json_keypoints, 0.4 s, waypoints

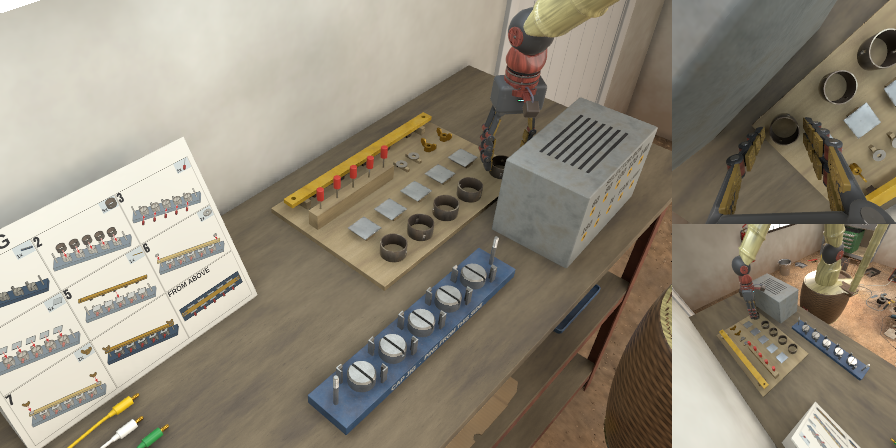R 606 -34 904, 1 0 -100, 50 87 1, 62. Base. Camera -99 910 1740, 60 -44 -67, -59 -81 0
{"arm": {"points": [604.7, -34.4, 1023.7, 585.2, -69.4, 903.4, 626.0, 1.4, 903.9]}, "base": [0.0, 0.0, 0.000]}

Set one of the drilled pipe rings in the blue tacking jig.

{"arm": {"points": [604.2, -33.9, 1019.3, 589.2, -61.7, 899.1, 621.5, -5.6, 899.5]}, "base": [0.0, 0.1, 0.000]}
